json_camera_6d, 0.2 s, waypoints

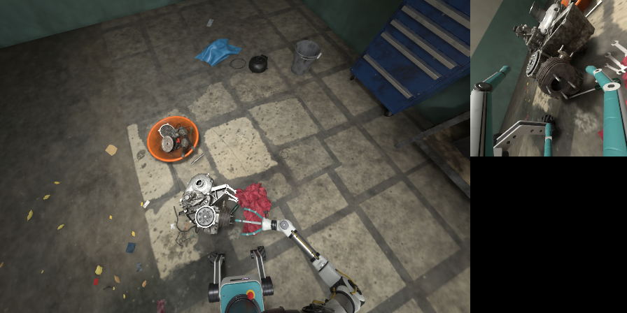R 46 442 1074, -92 4 39, 38 38 84, 175, tips 0 -96 200, 83 48 200, -83 48 200. Base. Head -6 69. Camera 1455, 0 -36 -93
{"arm": {"position": [0.046, 0.442, 1.074], "rotation": [0.116, -0.923, 0.367, 0.378, 0.383, 0.843], "gripper": 0.175, "thumb": [0.000, -0.096, 0.200], "index": [0.083, 0.048, 0.200], "middle": [-0.083, 0.048, 0.200]}, "base": [0.000, 0.000, 0.000], "head": [-0.096, 1.200]}

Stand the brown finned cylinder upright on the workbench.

{"arm": {"position": [0.047, 0.441, 1.082], "rotation": [0.117, -0.925, 0.362, 0.377, 0.378, 0.845], "gripper": 0.175, "thumb": [0.000, -0.096, 0.200], "index": [0.083, 0.048, 0.200], "middle": [-0.083, 0.048, 0.200]}, "base": [0.000, 0.000, 0.000], "head": [-0.096, 1.200]}
